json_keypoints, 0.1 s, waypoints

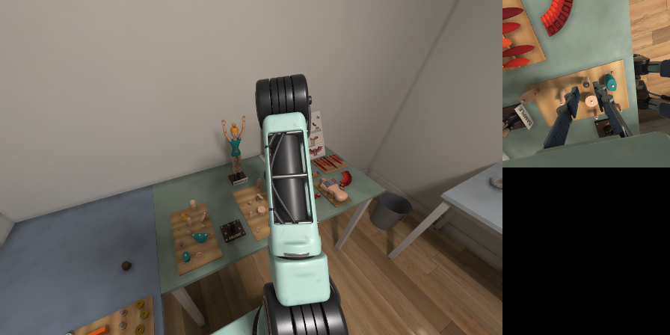R 480 -233 100, -1 1 -100, -100 0 1, 34. Base. Camera -3 100 765, 70 -32 -64, -41 -91 0
{"arm": {"points": [480.9, -235.0, 220.3, 506.9, -233.5, 100.1, 452.9, -233.4, 100.6]}, "base": [0.0, 0.0, 0.000]}

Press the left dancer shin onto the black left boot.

{"arm": {"points": [480.7, -234.8, 200.3, 506.9, -233.1, 80.2, 452.9, -233.8, 80.5]}, "base": [0.3, 0.0, 0.000]}
